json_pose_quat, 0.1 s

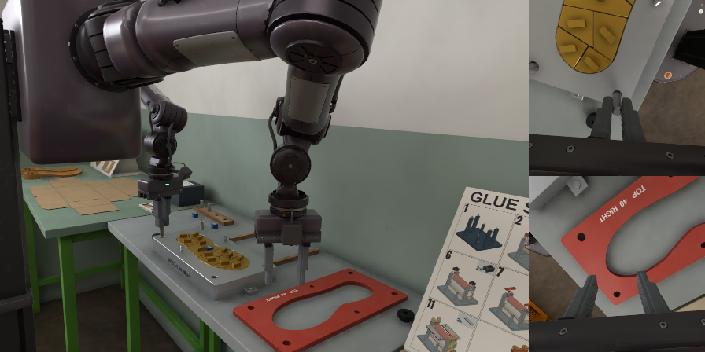R 309 -303 94, 0 0 -100, 86 -51 0, 48. L 273 156 80, 0 0 -100, -97 -25 0, 11. Base. Camera -118 -775 399, 61 77 -19, 79 -61 3
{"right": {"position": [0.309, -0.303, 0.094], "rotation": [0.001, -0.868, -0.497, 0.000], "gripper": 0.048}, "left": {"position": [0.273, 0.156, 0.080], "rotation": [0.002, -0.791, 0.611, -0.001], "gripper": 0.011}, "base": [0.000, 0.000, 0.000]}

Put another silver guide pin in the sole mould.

{"left": {"position": [0.274, 0.157, 0.067], "gripper": 0.000}}
